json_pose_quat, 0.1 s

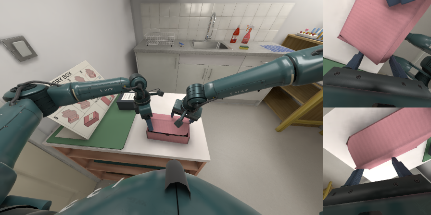R 470 -54 128, 34 10 -94, 21 96 18, 81. L 437 100 115, -14 -18 -97, -93 -31 19, 73. Base. Head 6 43. Camera 111 8 533, 72 7 -69, 10 -100 0
{"right": {"position": [0.470, -0.054, 0.128], "rotation": [0.164, 0.122, 0.976, 0.073], "gripper": 0.081}, "left": {"position": [0.437, 0.100, 0.115], "rotation": [0.113, 0.810, -0.576, -0.007], "gripper": 0.073}, "base": [0.000, 0.000, 0.000], "head": [0.100, 0.758]}

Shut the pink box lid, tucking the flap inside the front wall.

{"right": {"position": [0.471, -0.050, 0.128], "rotation": [0.167, 0.122, 0.975, 0.078], "gripper": 0.080}, "left": {"position": [0.439, 0.098, 0.114], "rotation": [0.113, 0.808, -0.579, -0.001], "gripper": 0.066}}
